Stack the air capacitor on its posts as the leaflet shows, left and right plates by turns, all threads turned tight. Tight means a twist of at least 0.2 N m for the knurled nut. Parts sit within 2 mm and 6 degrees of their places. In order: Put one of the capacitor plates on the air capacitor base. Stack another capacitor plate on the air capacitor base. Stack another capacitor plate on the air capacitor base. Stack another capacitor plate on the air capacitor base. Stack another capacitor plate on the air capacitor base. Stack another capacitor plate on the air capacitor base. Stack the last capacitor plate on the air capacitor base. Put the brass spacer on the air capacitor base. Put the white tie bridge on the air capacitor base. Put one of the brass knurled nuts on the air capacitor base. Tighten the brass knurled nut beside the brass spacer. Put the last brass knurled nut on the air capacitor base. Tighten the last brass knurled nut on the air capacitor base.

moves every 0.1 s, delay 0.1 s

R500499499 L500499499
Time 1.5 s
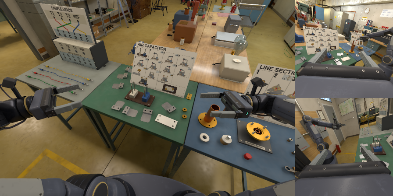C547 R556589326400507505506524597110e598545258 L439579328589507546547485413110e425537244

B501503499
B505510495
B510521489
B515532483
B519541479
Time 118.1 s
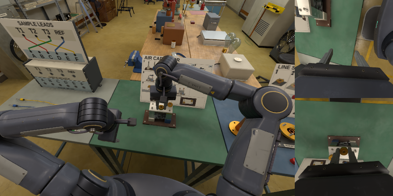C547 R513621347500600499401500489026e579571311 L470622314508595529487530406070e388571287

R484505508500485501500
R495506503500494500500
R500503500501499500500
hold
hold
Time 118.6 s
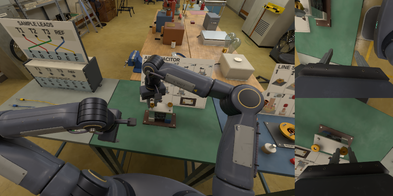C547 R506623350500600500405500470026e575574314 L470622314508595529487530406070e388572287

hold
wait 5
R502500498
hold
hold
hold
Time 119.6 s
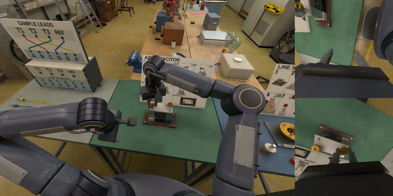C547 R507623350500600500404500471026e576574314 L470622314508595529487530406070e388572287

hold
R502501499
R502504499
R501507499
R501507499
R501506499
R501503498
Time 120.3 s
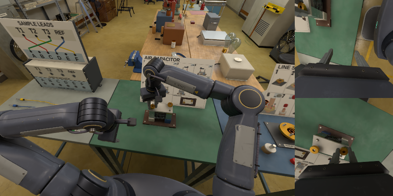C547 R507626350500600500404500471026e576575314 L470622314509595529487530406070e388572287

hold
hold
R501502498500519500500
R501502498500539500500
R501502498500553500500
R502502498499559500500e498491495
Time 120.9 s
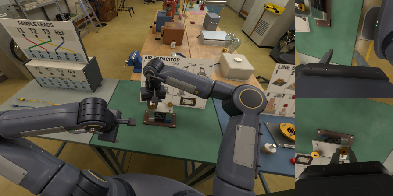C547 R507626350500600501400500496026e576573314 L470622314508595529487530406070e388572288

R502502498499561500500
R502501498500563500500 L501499499
R502501498500564500500
R502501498500564500500
R502501498500562499500
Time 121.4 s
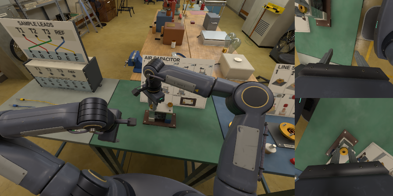C547 R507626350500600500450500587026e575567310 L470622314509595529487530406070e389572287

R502501498500564499500
R502501498500563500500
R502501498500563500500
R502501498500564500500
R502501498500563500500
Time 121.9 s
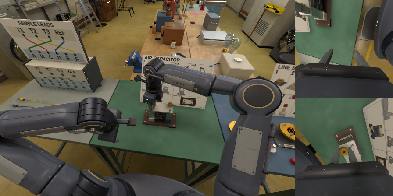C547 R507626351500600500556500583026e571560305 L470622314508595529487530406070e389571287

R502501498499563500500
R502501497499563500500
R502501497500564499500
R502501497500564499500
R502501497500563500500
